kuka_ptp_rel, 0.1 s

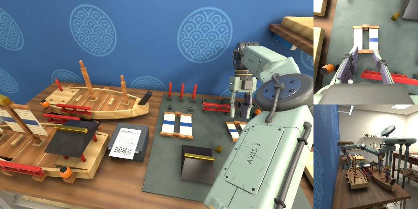R joints 19 114 -126 49 -52 112 -8, 792 -41 68, -45 -22 -87, -45 89 0, 40. Torso joints 618. Base. Head 29 40. Camera 230 41 497, 67 37 -65, 48 -88 0

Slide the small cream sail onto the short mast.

PTP_REL {A1 0.69, A2 0.09, A3 0.11, A4 1.36, A5 0.18, A6 -0.74, A7 0.74}
